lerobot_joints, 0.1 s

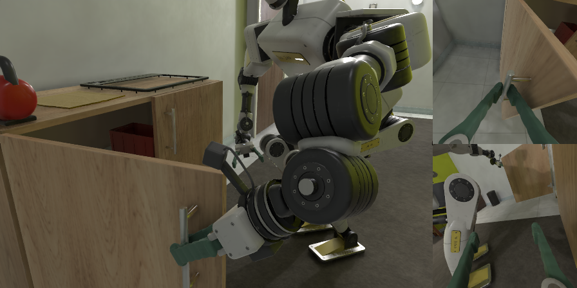R joints 32 66 -65 93 6 54 -154, 275 -276 314, 25 96 -15, 93 -28 -22, 124. L joints 136 57 -108 24 -65 66 -160, 756 655 585, 49 -60 -64, -77 -64 0, 11. Torso joints 21. Camera 823 1046 882, -27 -91 -32, -96 28 0
{"right_j1.pos": 31.5, "right_j2.pos": 66.0, "right_j3.pos": -64.6, "right_j4.pos": 92.9, "right_j5.pos": 6.0, "right_j6.pos": 54.3, "right_j7.pos": -154.2, "right_grip.pos": 100, "left_j1.pos": 136.4, "left_j2.pos": 56.8, "left_j3.pos": -107.6, "left_j4.pos": 24.4, "left_j5.pos": -65.2, "left_j6.pos": 66.0, "left_j7.pos": -159.7, "left_grip.pos": 9, "t1.pos": 21.0}

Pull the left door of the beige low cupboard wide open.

{"right_j1.pos": 31.5, "right_j2.pos": 66.0, "right_j3.pos": -64.6, "right_j4.pos": 92.9, "right_j5.pos": 5.9, "right_j6.pos": 54.3, "right_j7.pos": -154.2, "right_grip.pos": 100, "left_j1.pos": 136.5, "left_j2.pos": 54.4, "left_j3.pos": -114.5, "left_j4.pos": 21.2, "left_j5.pos": -56.9, "left_j6.pos": 71.8, "left_j7.pos": -152.4, "left_grip.pos": 0, "t1.pos": 21.0}
